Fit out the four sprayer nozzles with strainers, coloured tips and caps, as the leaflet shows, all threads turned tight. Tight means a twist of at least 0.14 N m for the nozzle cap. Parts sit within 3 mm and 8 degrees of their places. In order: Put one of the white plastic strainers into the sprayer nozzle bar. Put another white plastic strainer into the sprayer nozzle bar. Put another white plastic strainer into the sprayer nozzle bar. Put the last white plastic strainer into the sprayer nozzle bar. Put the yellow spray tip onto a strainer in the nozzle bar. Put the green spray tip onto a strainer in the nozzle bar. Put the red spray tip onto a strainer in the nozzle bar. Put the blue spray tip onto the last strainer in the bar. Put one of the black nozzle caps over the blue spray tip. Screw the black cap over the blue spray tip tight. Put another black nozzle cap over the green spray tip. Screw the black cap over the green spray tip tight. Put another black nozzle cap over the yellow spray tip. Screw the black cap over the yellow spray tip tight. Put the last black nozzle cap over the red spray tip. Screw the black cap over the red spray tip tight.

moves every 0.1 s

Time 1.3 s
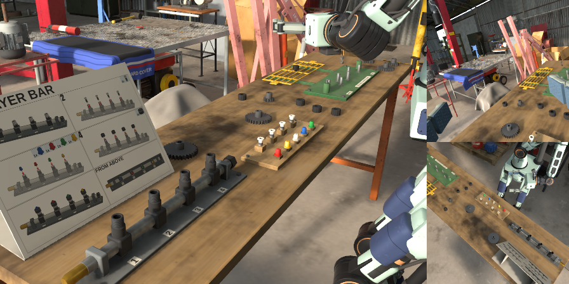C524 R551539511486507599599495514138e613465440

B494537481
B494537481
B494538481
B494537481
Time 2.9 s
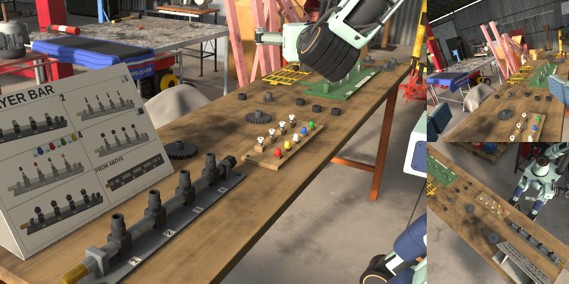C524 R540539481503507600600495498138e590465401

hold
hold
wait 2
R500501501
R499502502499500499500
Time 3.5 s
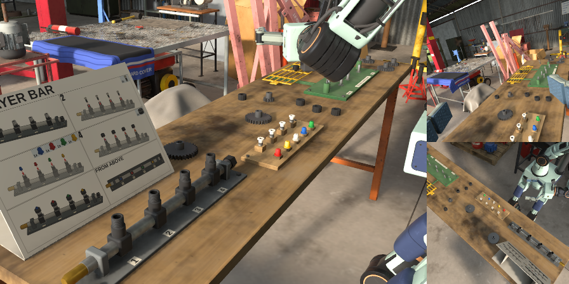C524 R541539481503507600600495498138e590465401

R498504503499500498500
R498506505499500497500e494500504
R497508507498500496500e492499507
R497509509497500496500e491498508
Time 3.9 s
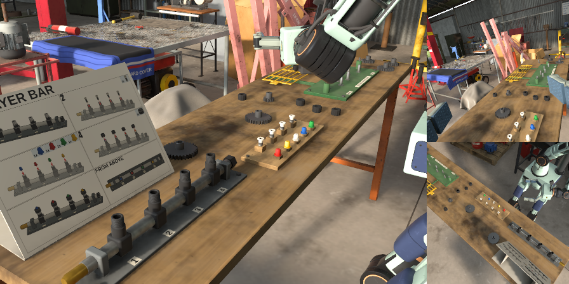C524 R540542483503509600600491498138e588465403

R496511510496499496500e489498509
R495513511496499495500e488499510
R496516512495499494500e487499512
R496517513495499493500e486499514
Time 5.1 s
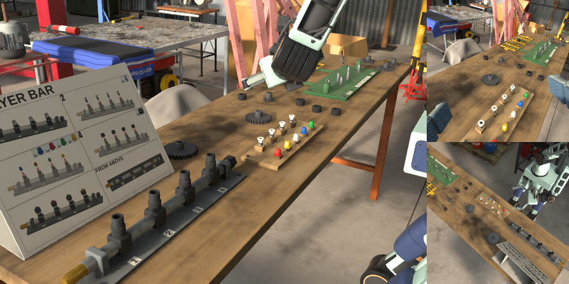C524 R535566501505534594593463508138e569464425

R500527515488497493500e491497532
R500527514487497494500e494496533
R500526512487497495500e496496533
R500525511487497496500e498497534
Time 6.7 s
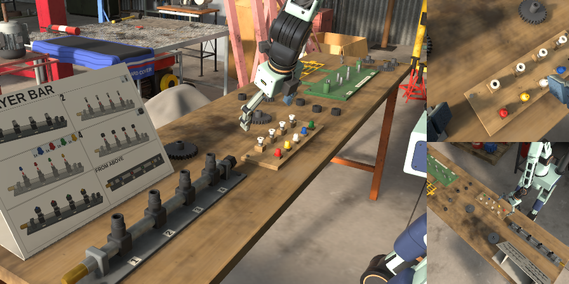C524 R532599518491586550578475557138e578460478

R495498507493495505500e521497519
R495497507494495505500e520498517
R495496507495495505500e520498515
R495494507496495505500e520498513
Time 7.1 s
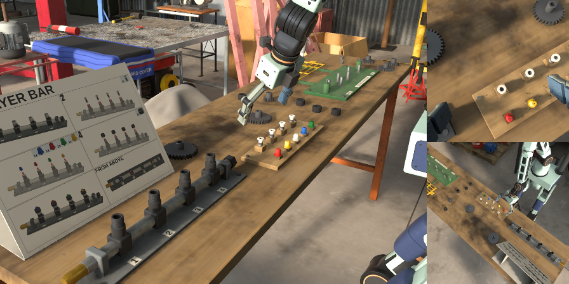C524 R530597521481589541575486565138e587460486

R496493507497495505500e519498511
R497493507497495505500e518498509
R497493507498496505500e517498508
R497492506498496504500e516498507
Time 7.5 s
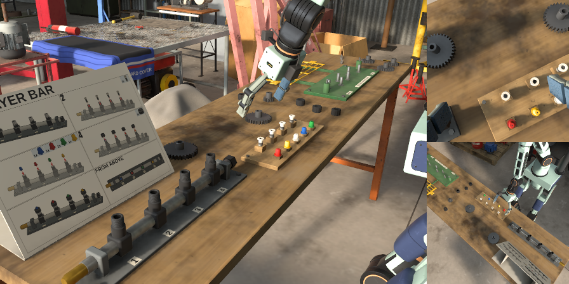C524 R528595524472589536571494571138e595459490

R498492506499496504500e514498505
R499493506499497504500e513499504
R499494505499498503500e512499503
R499494504500498502500e510499503
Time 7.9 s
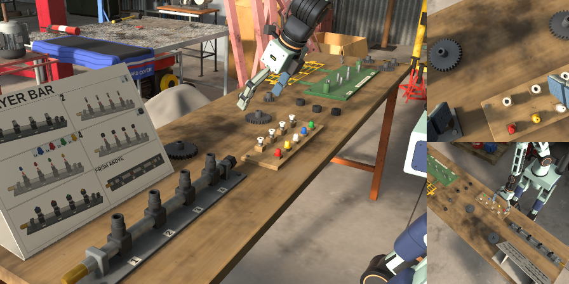C524 R528592527466588533567498574138e600458492

R499495504500498502500e508499502
R500497503e506499502
R500497502500499501500
hold
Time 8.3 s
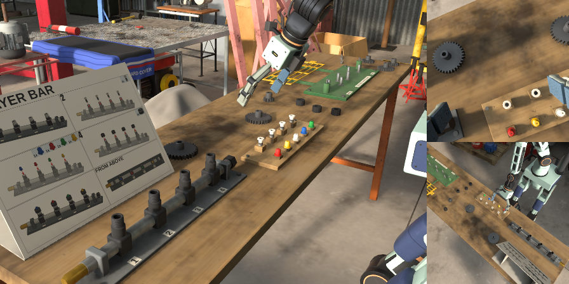C524 R528590528464587532566499576138e603458492

hold
hold
R501505500500500500460
R503511499500500500460
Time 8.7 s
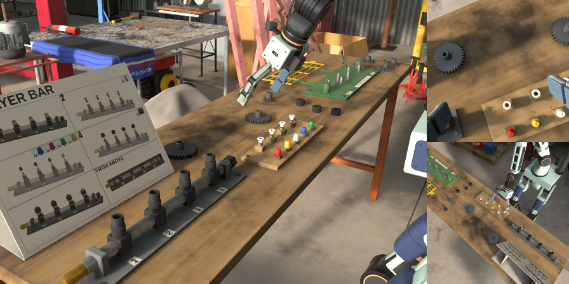C524 R528590528463587532565499576136e603458493

R505518497499500500460
R507523496499500500460
R507525496500500500460
R506524497500500501460
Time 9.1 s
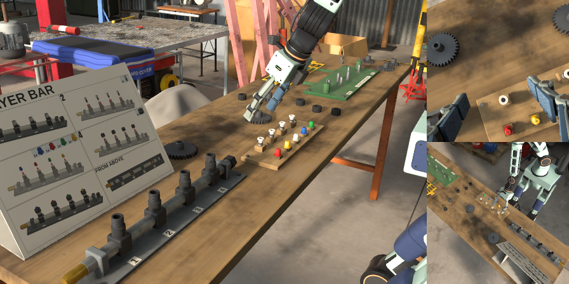C524 R530600527464588532565500576085e604465503

R505519497500500501460
R504513498500500500470
R502507498
hold
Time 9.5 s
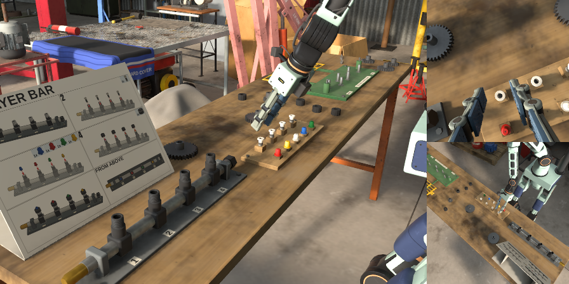C524 R532606526463587532565500576040e605471511

hold
hold
R499506499
R499512499
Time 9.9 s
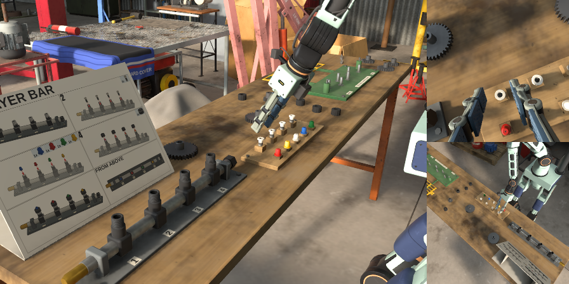C524 R532607525463587531565500576040e604472512

R499516499
R499517499501500500500
R500515499
R500511500
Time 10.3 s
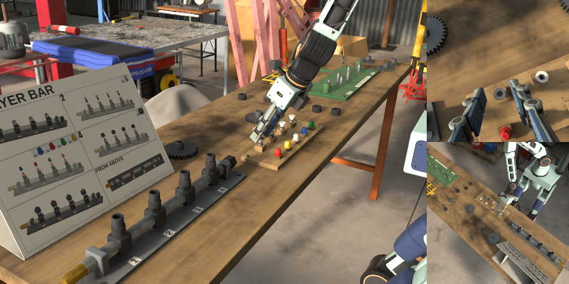C524 R531614525463587532565500576040e603479518

R500506500
hold
hold
R500500500500500500460
hold
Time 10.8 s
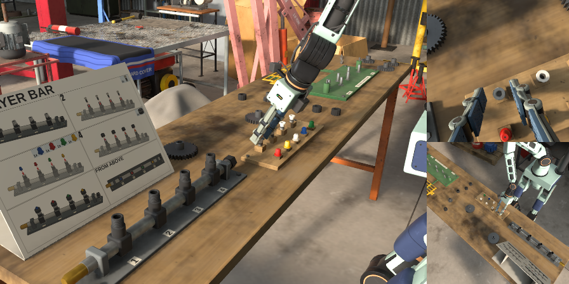C524 R531615525463587532565500576040e602481519

hold
hold
hold
hold
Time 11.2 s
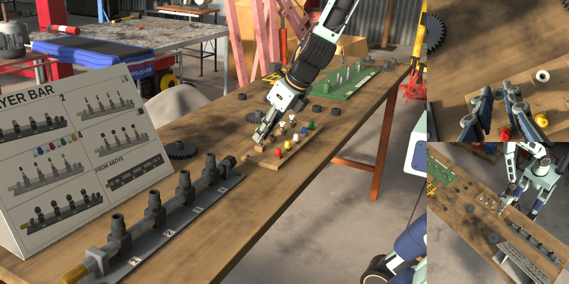C524 R531615525463587532565500576018e602481519

hold
hold
R500493500
R500484500
R500472498
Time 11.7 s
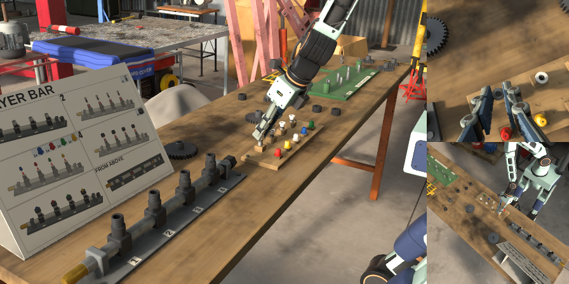C524 R531612525463587532565500576018e603477517

R498464495500498500500e505464465
R493463487499496499500e502463459
R488468478499494499500e496468458
R482475467500491499500
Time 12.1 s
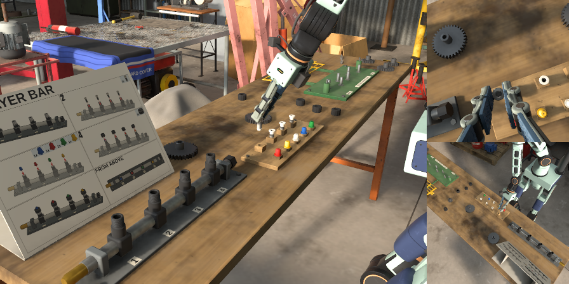C524 R528597520462588530561500579018e603462500

R479483457500488499500
R477492453499487500500
R476497453499487500500
R476500454500486500500
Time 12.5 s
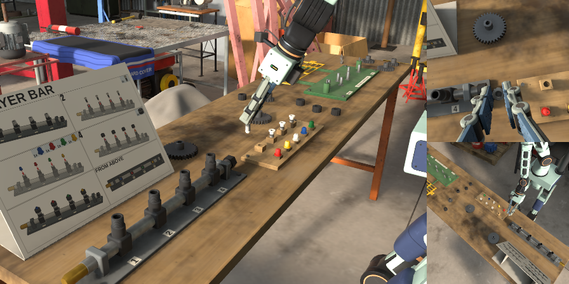C524 R520592502458588523548499588018e597458490

R477500453500486501500
R478500455499488501500e485507502
R479500458499488501500e484507502
R484500470500491501500
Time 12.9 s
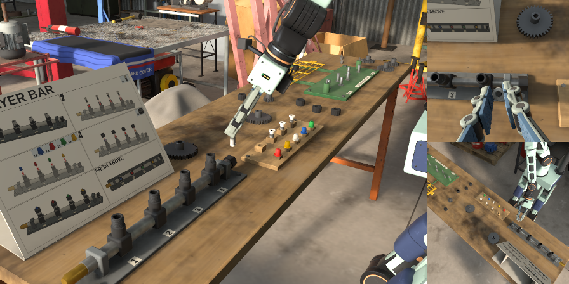C524 R508592480454588514527499596018e589460490

R491500481500495501500
R496499491
R499500498500499500500
hold
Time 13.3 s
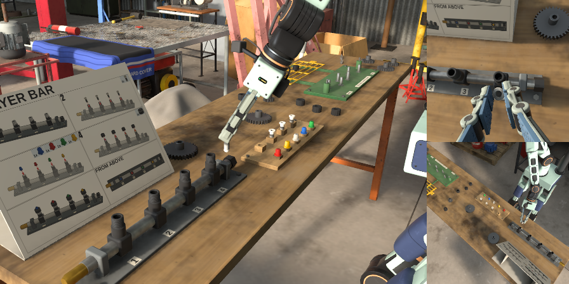C524 R506592475453587512523499597018e587461489

R500500501
hold
R499500501
R494500502
R488500503
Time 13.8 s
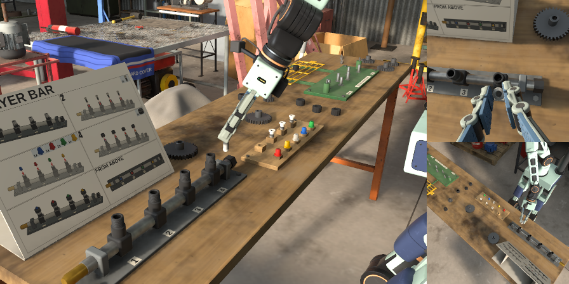C524 R505592476453587512523499597018e586461489

R483501504
R480501505
R485503504500500501500
R492505502
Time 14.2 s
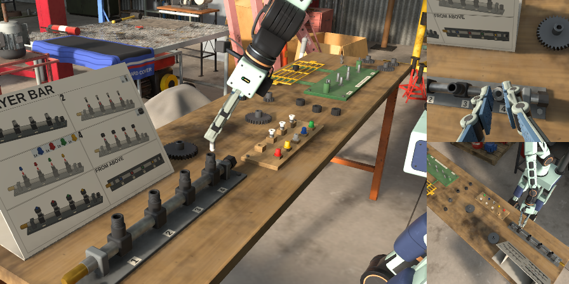C524 R498593478453588512523499597018e582464491

R497506502
R499508501
R500512500
R500516500
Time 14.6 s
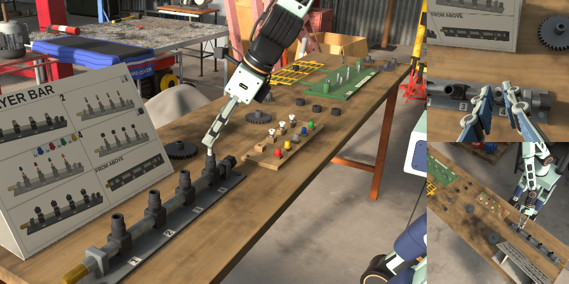C524 R497597478452587511523500597018e579467494

R500516500
R500513500
R500508500
hold
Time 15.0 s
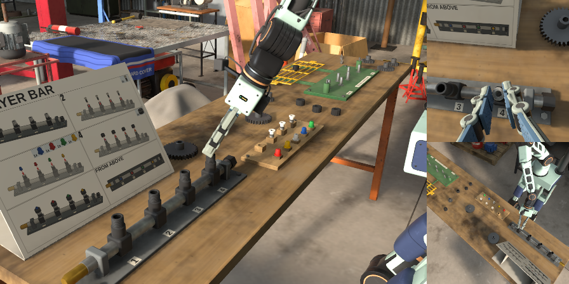C524 R497602478452587512523499597018e576472498

hold
R500501500499500500522
hold
hold
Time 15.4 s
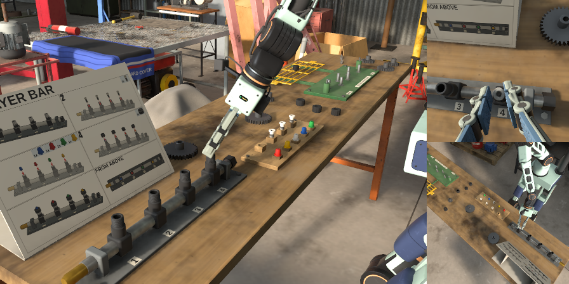C524 R497602478452587511523500597021e576473498

hold
hold
hold
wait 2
R500494500
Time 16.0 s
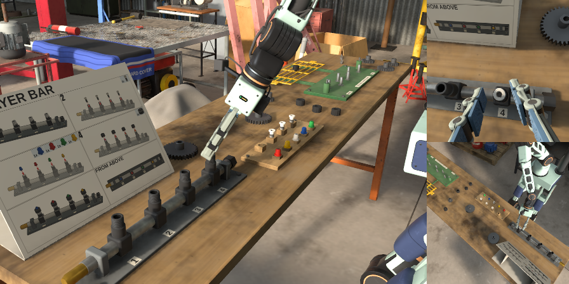C524 R497602478452587511523500597040e576473498

R502488503500501499500
R510487514500504499500e515486494
R518490527500507499500e522488499
R525494536500510499500
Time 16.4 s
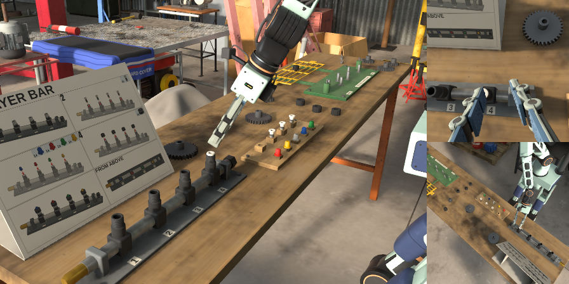C524 R502597486454588515530500595040e583467496

R527497539500511499500
R529499541500512499500
R529501542500512499500
R530502542500512500500
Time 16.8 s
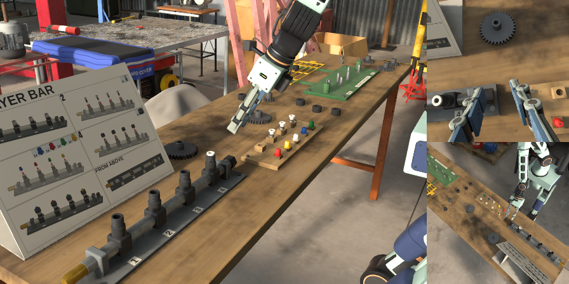C524 R515597504458588522547500589040e592463496

R529503542500512500500
R528506540501512500500e518503514
R528509541501513500500e518507518
R529512541501513500500e518510520
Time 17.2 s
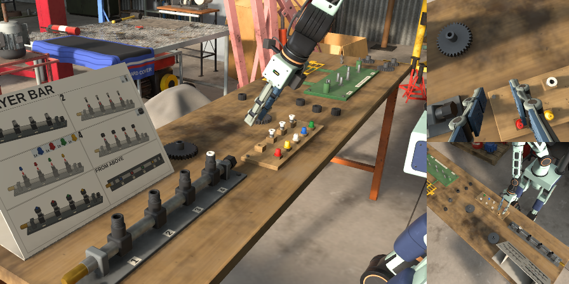C524 R528600522462588530562500578040e601465502

R528513540501512501500
R526515537501511501500
R522514532501510501500
R516511523501507500500
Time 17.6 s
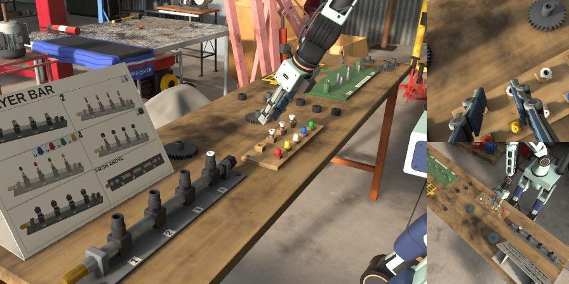C524 R539606537466587536574500568040e609471511

R510506514501505500500
R505503507
hold
hold
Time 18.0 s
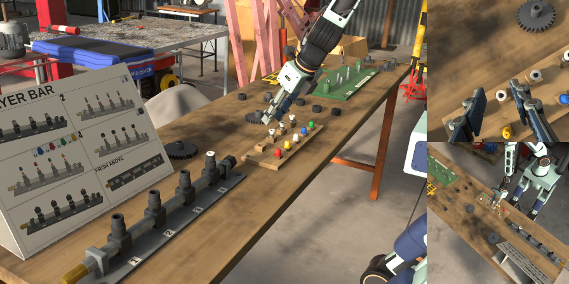C524 R541607540467587538576500565040e611472513

hold
R500505500
R501510500
R501513500
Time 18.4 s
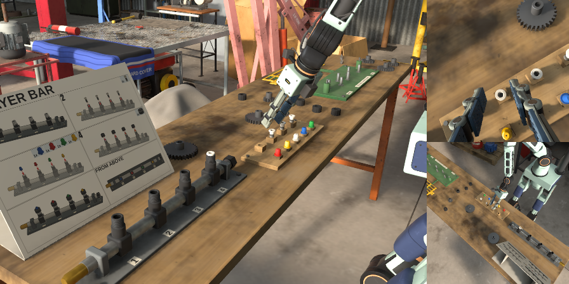C524 R541610540468587538576500565040e610475515

R500514500
R500513500
R500510500
R500505500
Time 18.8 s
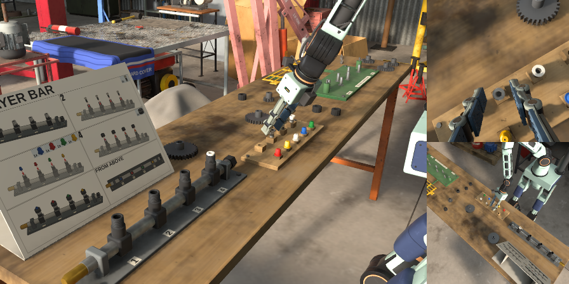C524 R541615540468587538576500565040e610480520

hold
hold
R500500500500500500460
hold
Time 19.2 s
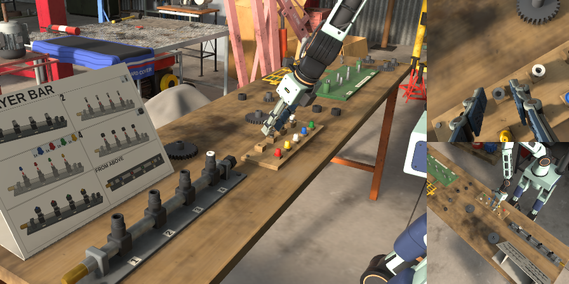C524 R541615540468587538576500565036e610481520

hold
hold
hold
hold
